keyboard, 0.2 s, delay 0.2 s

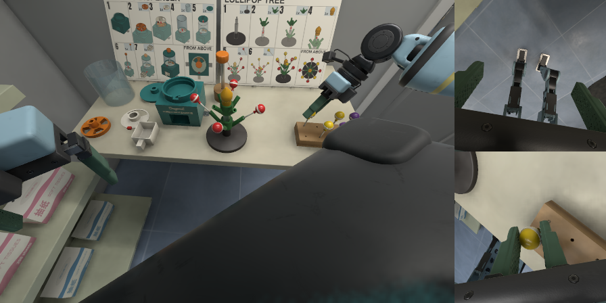R 249 371 399, -47 87 -13, 69 46 57, 25. L -225 234 88, 0 100 0, 84 0 54, 110. Base. Camera 456, 0 82 57, 100 0 0

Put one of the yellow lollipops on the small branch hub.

R> a7 r31 s6 l1 x5
